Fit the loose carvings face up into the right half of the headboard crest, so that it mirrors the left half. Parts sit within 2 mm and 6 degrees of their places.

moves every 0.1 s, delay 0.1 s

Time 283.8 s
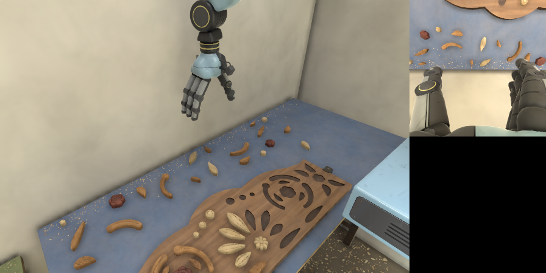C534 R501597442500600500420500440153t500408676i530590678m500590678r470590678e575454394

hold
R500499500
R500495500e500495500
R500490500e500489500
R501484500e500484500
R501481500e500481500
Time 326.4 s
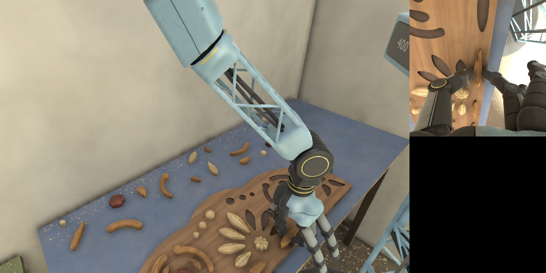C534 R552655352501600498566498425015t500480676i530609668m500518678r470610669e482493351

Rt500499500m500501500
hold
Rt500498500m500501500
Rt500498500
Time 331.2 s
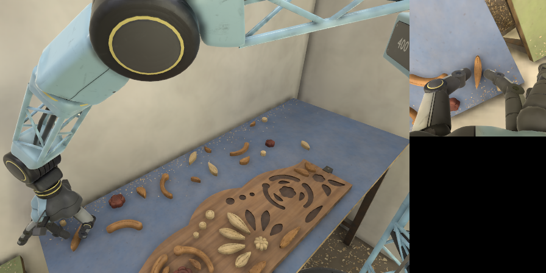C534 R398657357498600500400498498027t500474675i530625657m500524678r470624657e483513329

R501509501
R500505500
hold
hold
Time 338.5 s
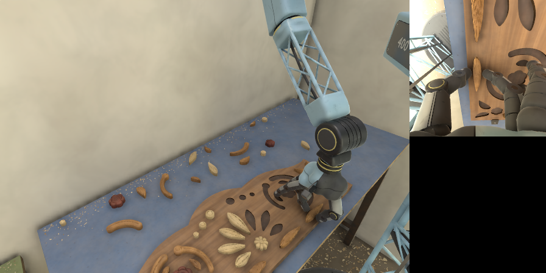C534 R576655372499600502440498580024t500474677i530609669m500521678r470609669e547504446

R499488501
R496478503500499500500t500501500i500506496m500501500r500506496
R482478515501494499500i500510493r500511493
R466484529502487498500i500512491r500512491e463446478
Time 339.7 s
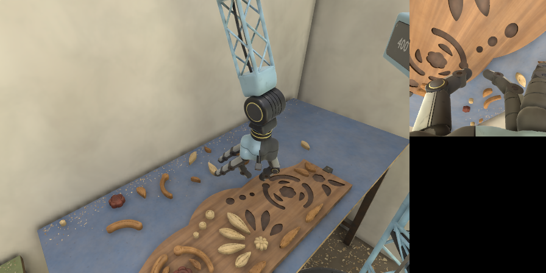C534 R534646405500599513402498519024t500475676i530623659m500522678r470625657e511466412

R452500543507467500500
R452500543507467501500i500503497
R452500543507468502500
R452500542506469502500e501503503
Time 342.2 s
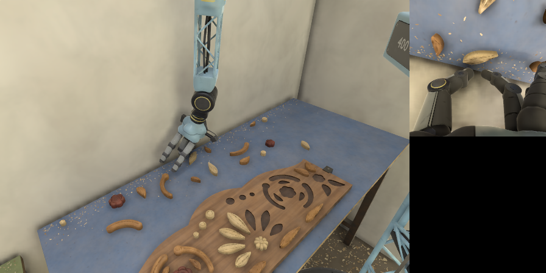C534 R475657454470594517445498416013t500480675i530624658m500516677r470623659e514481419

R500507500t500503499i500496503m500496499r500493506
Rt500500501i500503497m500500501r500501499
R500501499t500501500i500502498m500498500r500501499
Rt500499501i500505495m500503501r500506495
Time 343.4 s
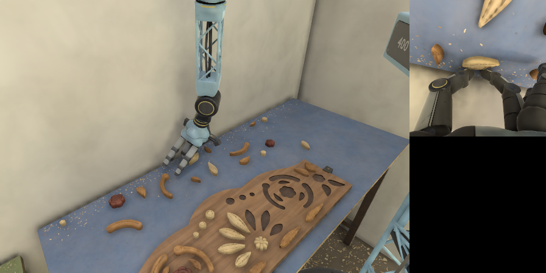C534 R478660452470594517445498416012t500481676i530624657m500516678r470625657e512483418

R511500492
R510500493e500499500
R509500494
R507500495
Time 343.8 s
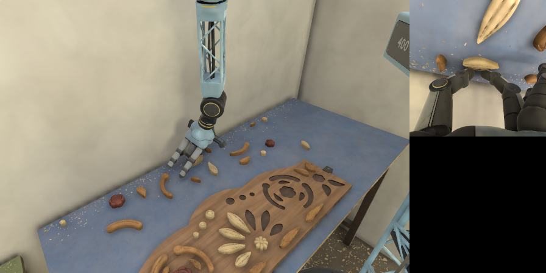C534 R482660449469594517446498416012t500481676i530624657m500516678r470625657e511482416

R504500497
R501499499
R499497501
R499494501
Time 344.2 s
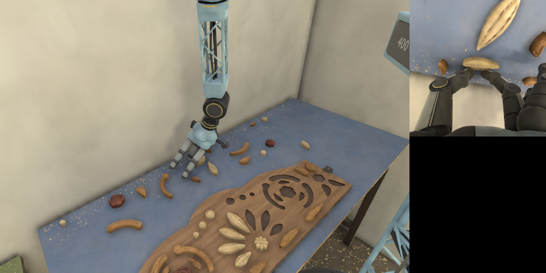C534 R484660447470594517445498416012t500481676i530624657m500516678r470625657e511481416

R499489501
R499485500
R501486499
R502490498
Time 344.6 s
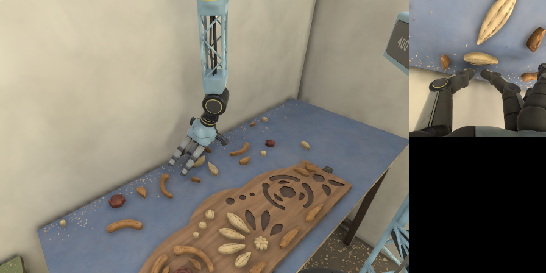C534 R484656448469594517445498416012t500481676i530624657m500516678r470625657e512477416

R501495499
hold
hold
R498489499t500499499m500502500
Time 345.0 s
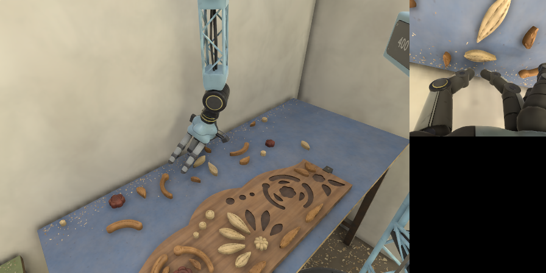C534 R484653447470594517445498416012t500481676i530624657m500516678r470625657e512475416

R493479495t500495499m500505500
R477480484t500494500m500506500
R460490472
R448497466499501499500
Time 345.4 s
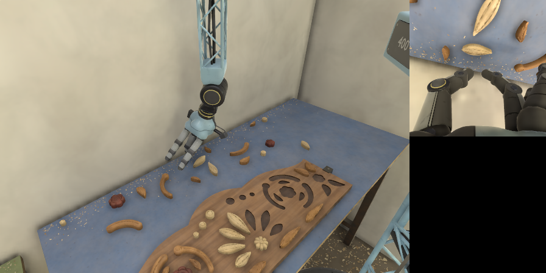C534 R481647445469594517445497416019t500478676i530624657m500520678r470625657e510469412

R445500464
R447500463499502498500
R447500463
R446499463499501499500
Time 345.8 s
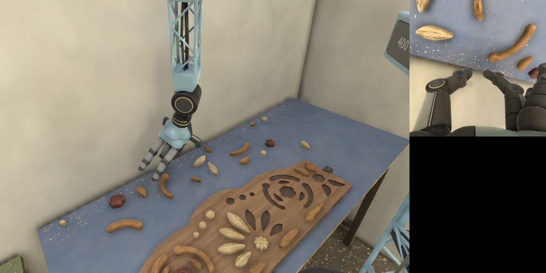C534 R460646429471594516444497417023t500476676i530624657m500522678r470625657e500470396

R447500464499501499500
R447499465499502498500
R447500464
R446500464499501499500
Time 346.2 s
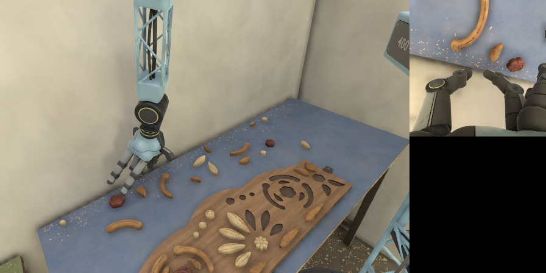C534 R438646413474595515442497418024t500476676i530624657m500522678r470625657e492473381

R447500464499502499500
R447500464499502499500
R447500463499501499500
R447500464499501499500
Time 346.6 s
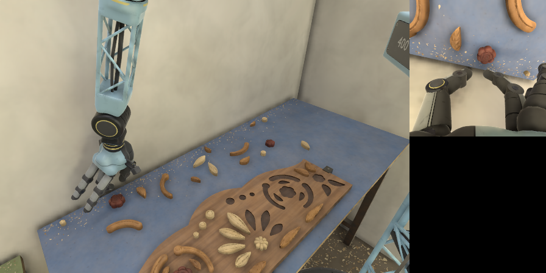C534 R416646397477596515440498420024t500476676i530624657m500522678r470625657e486480367

R447500465499501499500
R447500464499501499500e492535472
R448501465
R456507469500501500500
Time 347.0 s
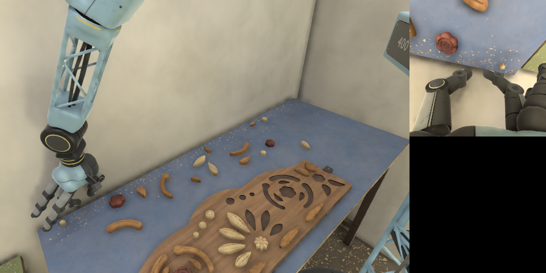C534 R395646382479597514439498421024t500476676i530624657m500522678r470625657e483492356

R466513477
R482518488
R493518496499500501500
R500512501
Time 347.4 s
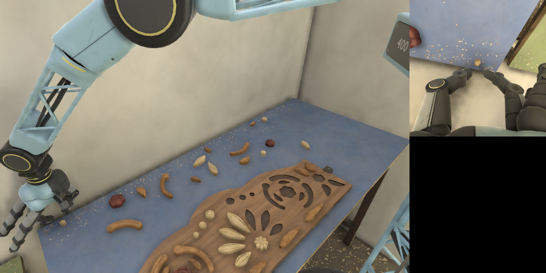C534 R381651371481597514438499422024t500476676i530624657m500522678r470625657e483511349

hold
hold
hold
R501505502
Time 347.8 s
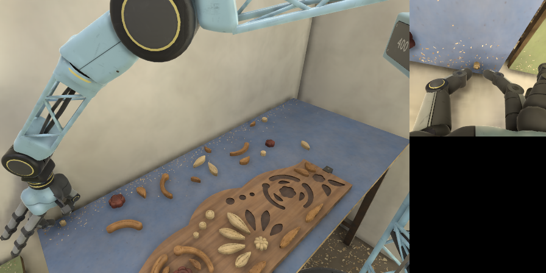C534 R380654371480597513438498422024t500476676i530624657m500522678r470625657e484515350

R501510503
R501514502
R500512500
R501510500
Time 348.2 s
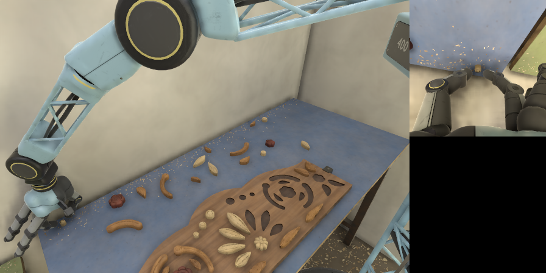C534 R381657372480597513438498422024t500476676i530624657m500522678r470625657e484519350

R500506500
R500503500
hold
hold
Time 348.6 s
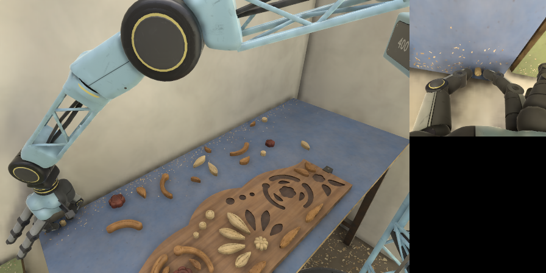C534 R381660372480597513438498422023t500476676i530624657m500522678r470625657e485522350

Rt500503500m500497500
Rt500505500m500496500
Rm500496500
Rt500505500m500496500
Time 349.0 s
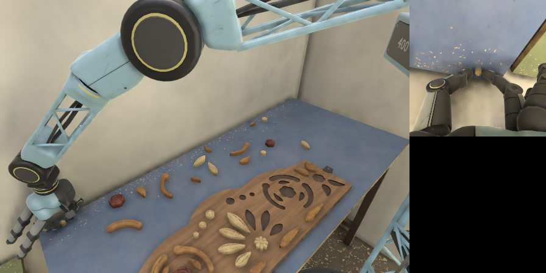C534 R381660372480597513438498422019t500478676i530624657m500520678r470625657e485522350

Rt500505500m500496500
Rt500502500m500499500
Rt500502499i500497503m500497499r500498501
Rt500502499i500496504r500496503
R500496499t500503499i500495505m500496499r500496504
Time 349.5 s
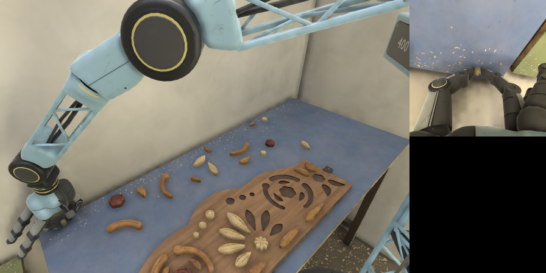C534 R381660372480597513438498422014t500480676i530624657m500517678r470624658e485522350

R500484499i500493506m500497499r500494505
R505474501500502500500i500496503r500493505
R517471503500504500500i500499501r500495504
R528474504500507500500i500499501r500497502
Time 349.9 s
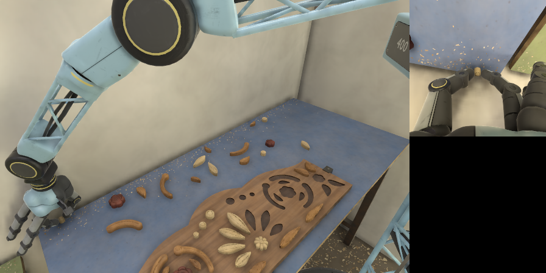C534 R381654372480597513437498422013t500481676i530617663m500517678r470617663e483514350

R540482505500510500500i500498501
R551493506500513499500i500499500r500498501
R559499508500515499500
R562500508500517499500i500498501
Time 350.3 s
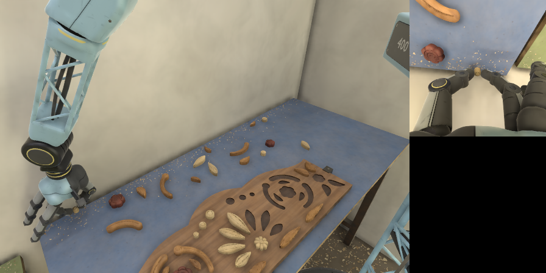C534 R397647374481597516427497431013t500481676i530615665m500517678r470614665e482491347

R565499509500519499500
R565500508500521499500
R564500508500522499500
R564500508500523499500
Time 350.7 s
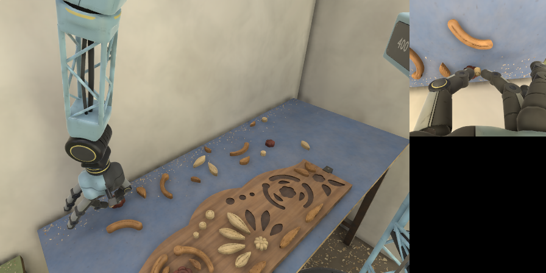C534 R420647378485597519414497450013t500481676i530614665m500517678r470613666e483478342

R564500508500524499500
R565500509500524499500
R564500509500524499500
R564500509500524499500
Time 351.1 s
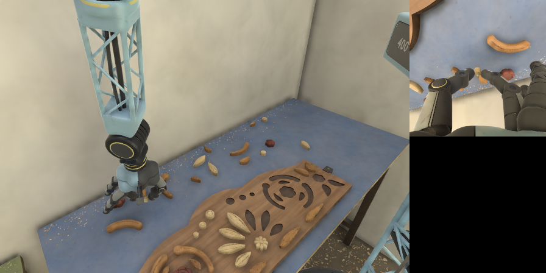C534 R450647383493597523401496485013t500481676i530614665m500517678r470613666e483472338

R564500508500524499500
R564500509500524499500
R564500509500523499500
R564501508500522499500
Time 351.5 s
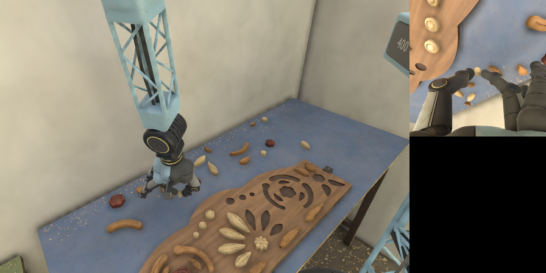C534 R477647387501597524402496520013t500481676i530614665m500517678r470613666e484468342

R564500508500521499500
R565500508500520499500
R565500509500518499500
R564500508499517499500e514501555
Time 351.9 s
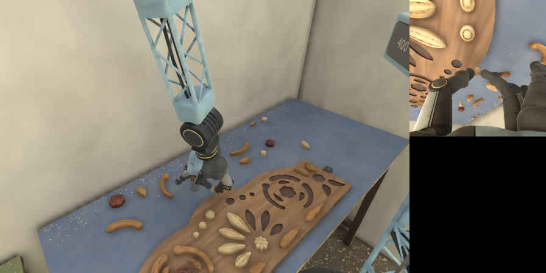C534 R504647392509597523413497549013t500481676i530614665m500517678r470613666e486467355

R559500508499514500500e516503555
R553501507499511500500e515504548
R539504504500508499500e512509536
R524507502500505499500e507510523
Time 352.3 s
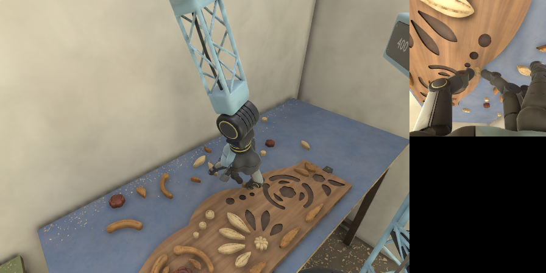C534 R529647396513597520425497566013t500481676i530614665m500517678r470613666e491468376

R511507502
hold
hold
R500500499
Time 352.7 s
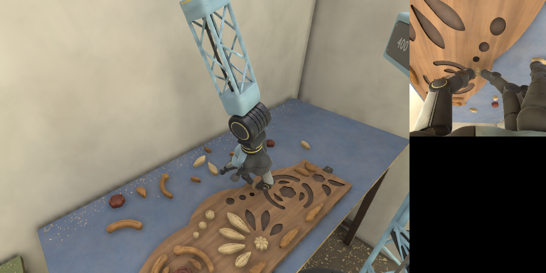C534 R535650397515597519428497569013t500481676i530614665m500517678r470613666e493472383

R497502495
R495504491
R494505491
R496505494
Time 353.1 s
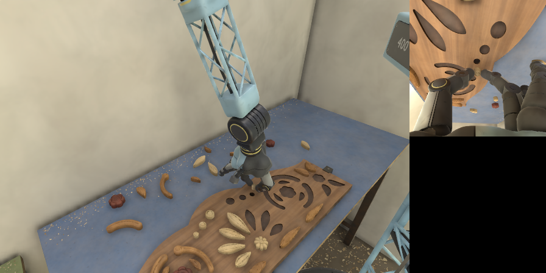C534 R534650395515597519428498569013t500481676i530614665m500517678r470613666e492473381

R498507498
R499509499
R500509499
R500507500
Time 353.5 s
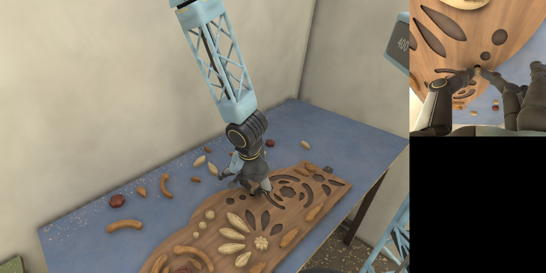C534 R533653393515597519428498569013t500481676i530614665m500517678r470613666e490476379

hold
hold
R498501500
R497500500
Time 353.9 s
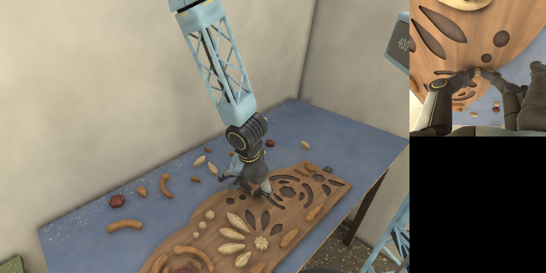C534 R533655393515597519428498569013t500481675i530614665m500517678r470613666e490477379

R497499500
R498500500
R499501500
hold
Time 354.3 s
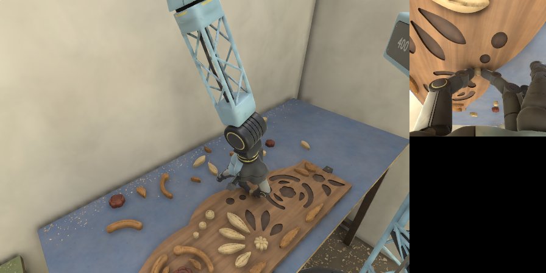C534 R532654393515597519428498569013t500481676i530614665m500517678r470613666e490476378

hold
R500501499
R500500499
hold
hold
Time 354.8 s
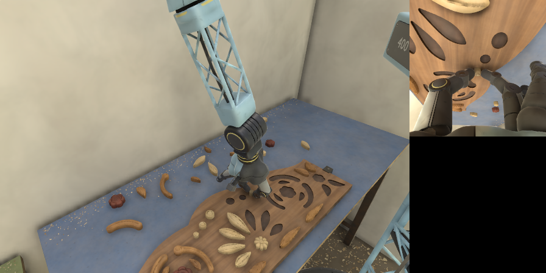C534 R532654393515597519428498569013t500481675i530614665m500517678r470613666e490477378

hold
R500501500t500501500m500498499
Rt500501500m500499500
Rt500499500m500501500
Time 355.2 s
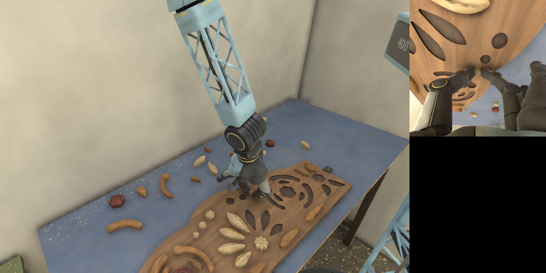C534 R532654393515597519427498569013t500481675i530614665m500517678r470613666e490477378

hold
Rt500498500m500501500
Rt500497500m500501499
Rt500493500i500501500m500505499r500501500
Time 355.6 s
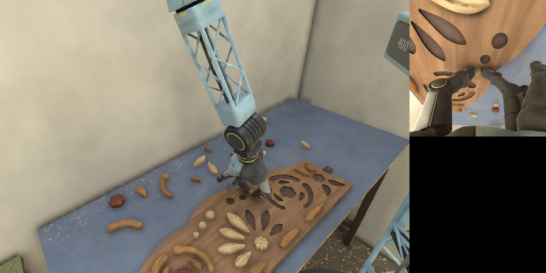C534 R532655393515597519427498569015t500481675i530614665m500519678r470613666e490477378

Rt500492501i500506496m500504500r500506496
Rt500491501i500508494r500508494
Ri500507494r500508494
R501494501t500494501i500505495m500501500r500506495
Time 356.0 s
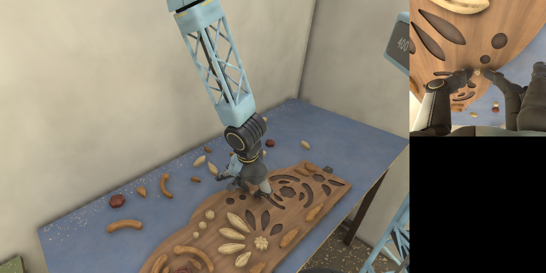C534 R532655393515597519427498569024t500475675i530620661m500523678r470619662e490477378

R501483502t500495501i500504497
R501478513499501501500t500500501r500502498
R502484531498503502500t500503500e521478536
R504492546496505503500e531484554
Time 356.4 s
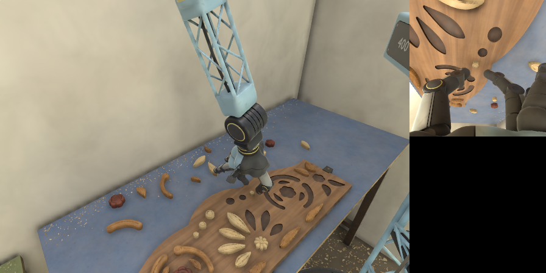C534 R532648396514597518428497569029t500471676i530625657m500523678r470624658e492471380

R504497551495506505500e538488561
R505498551495507506500e543491561
R505499550495508506500e546493558
R505499548495507506500e549493555
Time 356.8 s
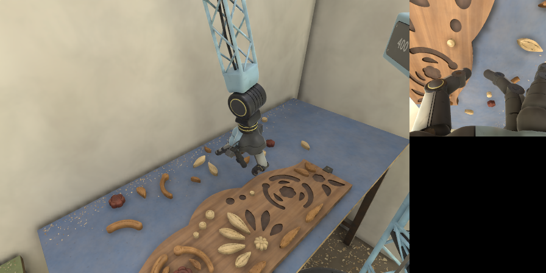C534 R533647417509599511435498576027t500474676i530625657m500523678r470624657e505465403

R504500547496507506500e552495553
R504504545496507506500e553500550
R503510542496506506500
R503516530497504504500
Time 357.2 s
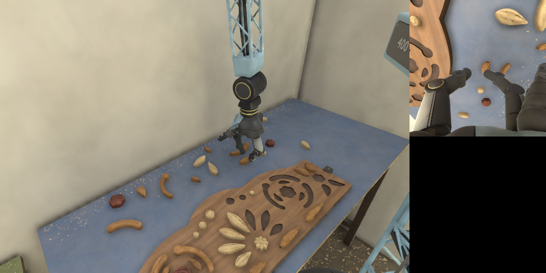C534 R534648436502600504443498582027t500474676i530625657m500523678r470625657e525463425

R501519514499502503500
R499515502500501502500
R499507498
hold
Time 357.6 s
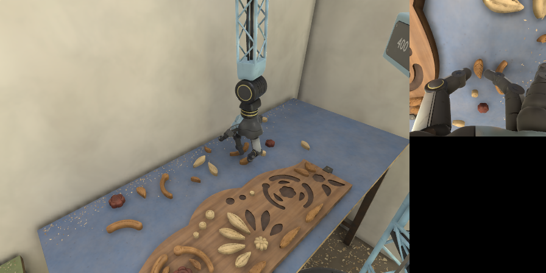C534 R534654442499600501445498584027t500474676i530625657m500523678r470625657e535470436

hold
Rm500501500
R499505500t500497500m500503500
R499510501500501500500
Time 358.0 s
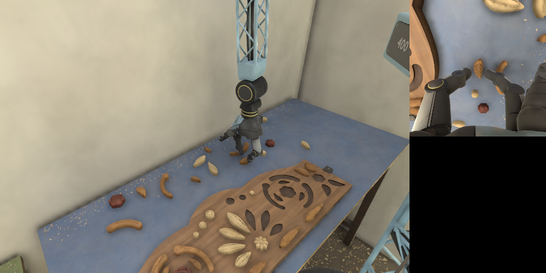C534 R534654442499600502445498584027t500474676i530625657m500524678r470625657e535470436

R499513500
R499512500
R500509499
R500506500
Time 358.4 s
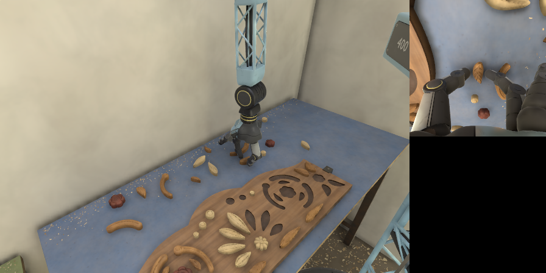C534 R534659442499600501446498584032t500471676i530625657m500526678r470625657e534475436

hold
R500501500
R500501500
hold
Rt500502500m500499500
Rt500505500m500495500
hold
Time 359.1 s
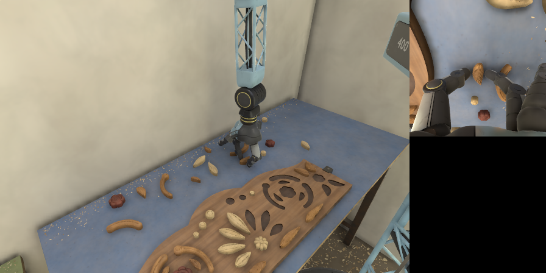C534 R534660442499600501446498584031t500472676i530625657m500526678r470625657e534476437

Rt500505500m500495500
Rt500505500m500495500
Rt500501500m500499500
Rt500503499i500498502m500496498r500497503
Ri500495504m500496498r500493506
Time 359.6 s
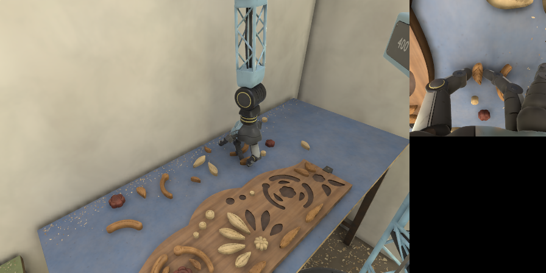C534 R534660442499600501446498584022t500476676i530625657m500521678r470625657e534476437

R500499500t500504499i500494505m500495499
R500489500i500495504
R502477499500501500500i500494505r500495504
R512468494500505500500i500494505r500495504
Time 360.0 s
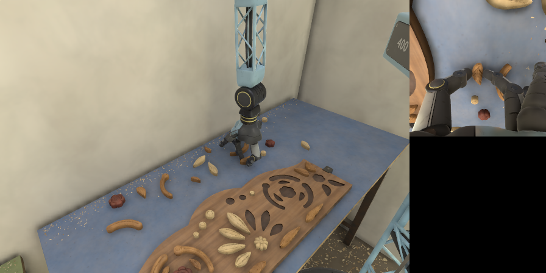C534 R534659442499600501446498584021t500476676i530619662m500520678r470618662e534475436

R526467486500511500500
R541478478500516500500i500499500m500495498
R551492472500520500500i500502498
R556500469500523500500i500501499
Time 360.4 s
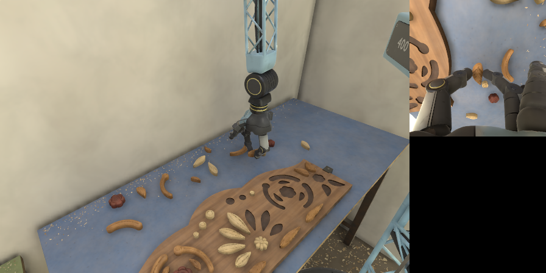C534 R544647437499600502458498591021t500476676i530614666m500521678r470614666e539463437

R557500470500526500500i500497502
R557500470499527500500
R557500469499528499500
R556500469499527499500
